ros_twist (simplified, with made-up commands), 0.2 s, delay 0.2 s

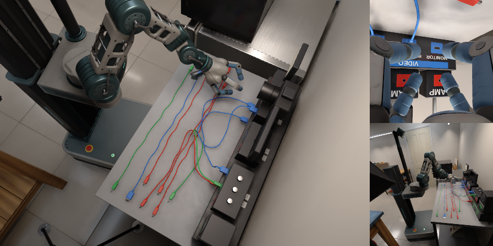R 644 122 95, 75 10 -65, 36 77 53, 48, tips 0 -33 157, 34 0 158, 0 33 157, -34 0 157. Base. Camera 588 -470 1035, -9 37 -93, 96 27 2

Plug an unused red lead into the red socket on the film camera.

twist: {linear: {x: -0.021, y: 0.041, z: 0.009}, angular: {x: -0.04, y: 0.15, z: 0.68}}
gripper: {position: 0.048}
thumb: {thumb_x: 0.000, thumb_y: 0.000, thumb_z: 0.000}
index: {index_x: 0.000, index_y: 0.000, index_z: 0.000}
middle: {middle_x: 0.000, middle_y: 0.000, middle_z: 0.000}
ring: {ring_x: 0.000, ring_y: 0.000, ring_z: 0.000}
cmd_vel: {linear: {x: 0.000, y: 0.000}, angular: {z: 0.00}}
